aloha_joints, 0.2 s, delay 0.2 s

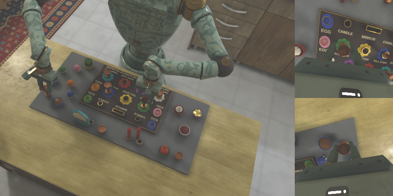R joints 94 44 -94 85 -130 80 23, 631 -268 76, 27 0 -96, -1 -100 0, 34. L joints 87 48 -88 121 91 -99 -75, 495 187 90, 27 0 -96, 0 -100 0, 50. Torso joints 224. Base. Camera 1069 330 1096, -50 -12 -86, -37 92 9
[1.524, 0.834, -1.531, 2.103, 1.590, -1.733, -1.315, 0.46, 1.646, 0.759, -1.643, 1.484, -2.271, 1.404, 0.400, 0.31, 0.224, 0.000, 0.000, 0.000]

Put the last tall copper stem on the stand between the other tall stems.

[1.597, 0.868, -1.500, 2.105, 1.700, -1.775, -1.337, 0.46, 1.754, 0.737, -1.639, 1.595, -2.281, 1.546, 0.452, 0.28, 0.224, 0.000, 0.000, 0.000]
